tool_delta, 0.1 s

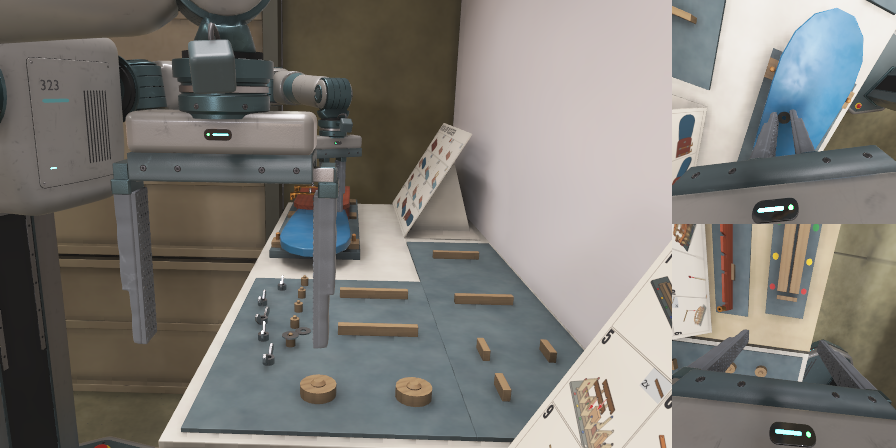R -79 184 400, 0 100 0, -100 0 3, 128. L -5 272 1258, 0 100 -1, -88 0 -47, 22. Base. Camera 360, 0 24 97, 100 -2 0

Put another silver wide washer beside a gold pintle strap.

R500500500500500500500 L435459496501499500478 B500500500
